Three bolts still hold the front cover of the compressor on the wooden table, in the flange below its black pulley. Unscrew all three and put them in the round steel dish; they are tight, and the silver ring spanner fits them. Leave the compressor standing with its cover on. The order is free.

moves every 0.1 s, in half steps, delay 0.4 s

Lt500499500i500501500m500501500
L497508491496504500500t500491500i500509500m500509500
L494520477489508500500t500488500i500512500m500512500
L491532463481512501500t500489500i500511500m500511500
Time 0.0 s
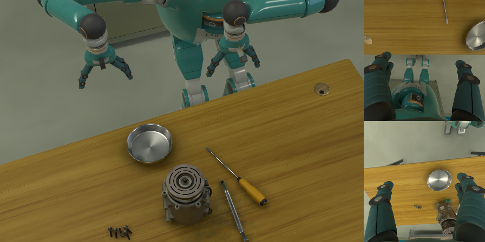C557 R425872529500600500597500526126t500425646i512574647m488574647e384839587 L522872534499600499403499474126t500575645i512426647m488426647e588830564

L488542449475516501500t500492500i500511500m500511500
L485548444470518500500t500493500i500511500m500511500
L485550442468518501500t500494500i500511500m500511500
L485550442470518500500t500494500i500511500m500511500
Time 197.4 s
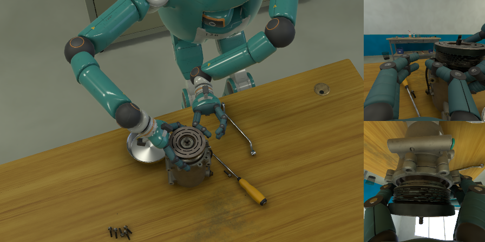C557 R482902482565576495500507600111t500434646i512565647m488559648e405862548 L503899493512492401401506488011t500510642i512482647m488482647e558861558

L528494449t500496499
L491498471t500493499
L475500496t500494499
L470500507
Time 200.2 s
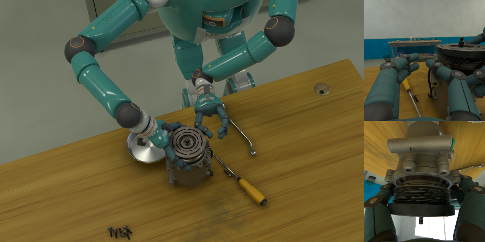C557 R482902482565576495500507600111t500434646i512565647m488559648e405862548 L505898493512488401401508487013t500511643i512482647m488482647e558860558

Rt500533502i500488503m500479502 L556486449t500502501
L528490449t500495500
L491496471t500493499
L475502496
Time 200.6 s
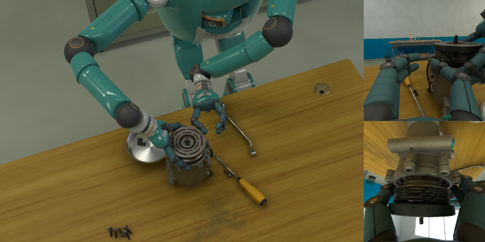C557 R482902482565575495500507600112t500434646i512566647m488559648e405862548 L505899497512489401401508487025t500524646i512482647m488482647e557860559

Rt500532503i500487503 L473502508
L467504514
L462506523t500507502
L462506525t500510502
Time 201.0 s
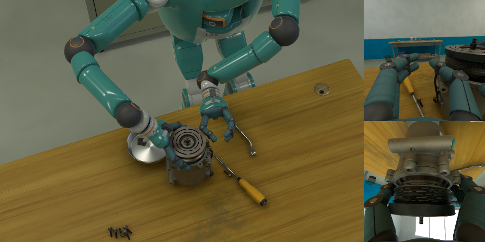C557 R482902482565576494501507600112t500434646i512566647m488559648e405862548 L510897489512488401401508487018t500517645i512482647m488482647e561859558

L469504524t500512503
L491502527t500513503
L517500523t500514503
L542494487t500511503
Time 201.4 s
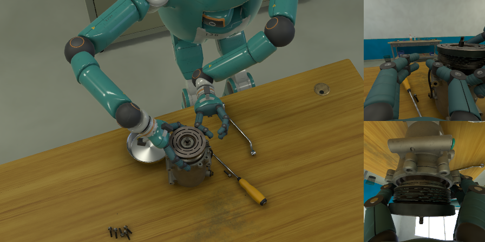C557 R482902482565576495500507600112t500434646i512566647m488559648e405862548 L505898493512488401401508487013t500511643i512482647m488482647e558860558

L554488450t500502501
L528490449t500496500
L491496471t500494499
L475502496
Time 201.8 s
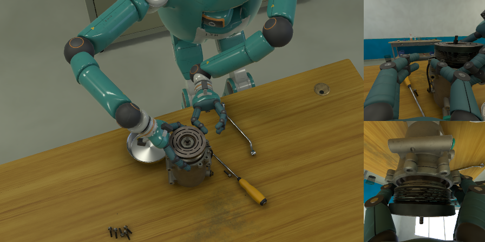C557 R482902482566575495500507600112t500434646i512566647m488560648e405862548 L505898497512488401401508487025t500523646i512482647m488482647e557860559

L471504509t500500499
L466504517
L462506523t500506501
L462508523t500509502
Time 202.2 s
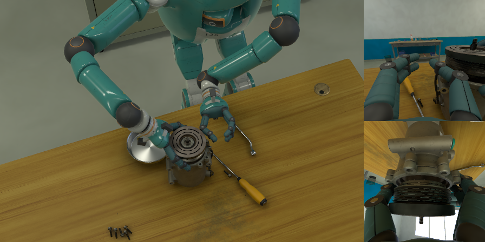C557 R482902482565576494501507600112t500434646i512566647m488560648e405861548 L510897489512488401401508487018t500517646i512482647m488482647e562859558

L469510524t500512503
L491508527t500514504
L514504527t500515504
L516502520t500512503
